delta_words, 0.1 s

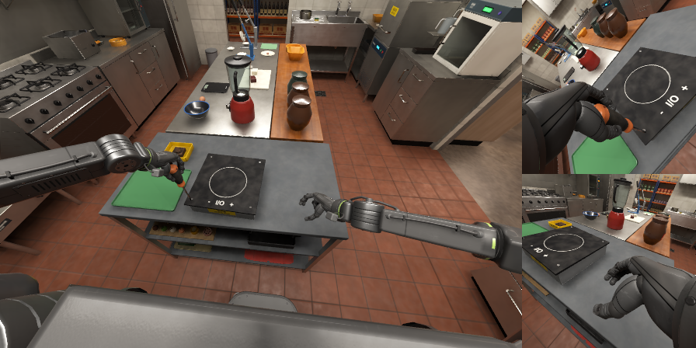R 154 550 275, -52 85 -5, -11 -1 99, 44, tips 13 11 105, 20 68 105, 6 68 105, -8 34 55, -18 33 50. L -287 464 367, -2 100 -3, -31 -4 -95, 25, tips 12 -19 105, 20 -56 105, 5 -58 106, -9 -36 47, -18 -35 43. Base. Head 6 51. Camera 722, 0 78 62, 100 0 0

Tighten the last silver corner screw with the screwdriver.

R right 0t500500500i500500500r500500499l500500500 L right 1 up 3 away 6 tipaway 2 ccw 37 close 15t501480495i499509497m500510497r500500500l500500500 B500500500
